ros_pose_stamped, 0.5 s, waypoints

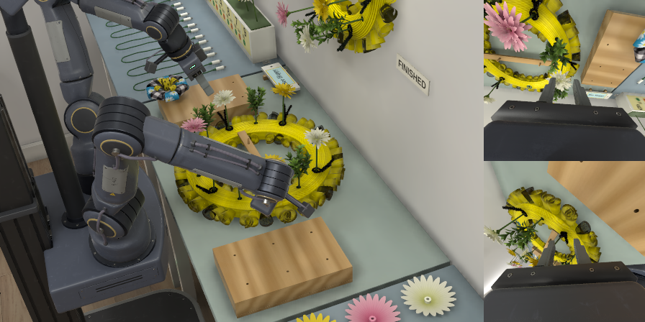R 409 -269 104, 19 64 -74, -73 -41 -54, 37. L 371 108 194, 37 1 -93, -5 100 -1, 34. Base. Camera 59 -1426 1136, 19 77 -61, 94 -31 -10
right_pose: {position: {x: 0.4086, y: -0.2694, z: 0.1038}, orientation: {x: -0.837, y: 0.413, z: 0.062, w: 0.353}}
right_gripper: {position: 0.0365}
left_pose: {position: {x: 0.3714, y: 0.1080, z: 0.1943}, orientation: {x: -0.024, y: 0.981, z: 0.000, w: 0.191}}
left_gripper: {position: 0.0343}
base: {forward: 0.0000, left: 0.0000, turn_left: 0.000}

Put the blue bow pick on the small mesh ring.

right_pose: {position: {x: 0.4082, y: -0.2691, z: 0.1041}, orientation: {x: -0.837, y: 0.413, z: 0.062, w: 0.353}}
left_pose: {position: {x: 0.2923, y: 0.2882, z: 0.1638}, orientation: {x: -0.002, y: 0.941, z: 0.002, w: 0.337}}
base: {forward: 0.0001, left: 0.0000, turn_left: 0.000}
